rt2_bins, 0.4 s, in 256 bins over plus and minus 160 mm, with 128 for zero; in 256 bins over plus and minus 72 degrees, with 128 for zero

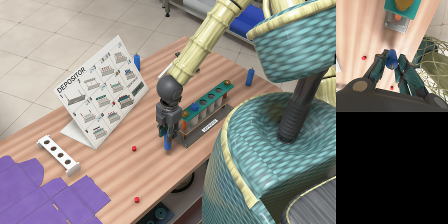R 467 80 141, 1 0 -100, -95 -32 -1, 27. Base. Camera -257 457 1106, 62 -32 -72, -45 -90 2

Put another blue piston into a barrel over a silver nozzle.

0 136 109 193 128 128 128 255 128 128 128
